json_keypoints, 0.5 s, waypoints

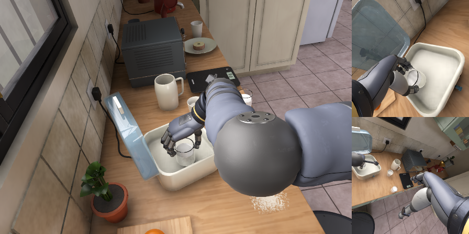R 373 -25 1390, 0 0 -100, 100 0 0, 96, tips 15 -12 123, 21 106 124, 4 106 125, -13 107 122, -28 104 102. L 559 293 1004, 0 0 -100, -83 -56 0, 56, tips 15 -12 124, 22 -82 126, 6 -85 126, -12 -76 122, -28 -78 109. Camera 230 655 1548, 52 -54 -66, -78 -61 -11
{"right": {"points": [373.5, -24.7, 1510.0, 315.3, -24.7, 1390.1, 431.3, -24.7, 1389.9], "thumb": [14.9, -12.0, 123.1], "index": [21.1, 105.6, 124.2], "middle": [3.9, 106.3, 125.3], "ring": [-12.6, 106.7, 121.6], "little": [-28.2, 104.3, 102.2]}, "left": {"points": [559.3, 292.9, 1123.8, 527.9, 271.7, 1003.7, 590.9, 314.8, 1003.8], "thumb": [15.0, -11.9, 124.5], "index": [21.9, -82.1, 125.7], "middle": [5.7, -84.6, 125.9], "ring": [-12.3, -76.3, 121.7], "little": [-27.9, -77.7, 109.5]}}

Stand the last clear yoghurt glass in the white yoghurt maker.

{"right": {"points": [372.6, -25.0, 1510.2, 314.5, -25.0, 1390.2, 430.5, -25.0, 1390.2]}, "left": {"points": [556.8, 228.1, 1190.4, 512.1, 204.5, 1070.7, 600.3, 251.2, 1070.2], "thumb": [15.0, 1.5, 124.5], "index": [21.4, -93.7, 125.7], "middle": [3.8, -93.6, 125.0], "ring": [-12.4, -94.1, 121.7], "little": [-28.2, -95.5, 106.6]}}
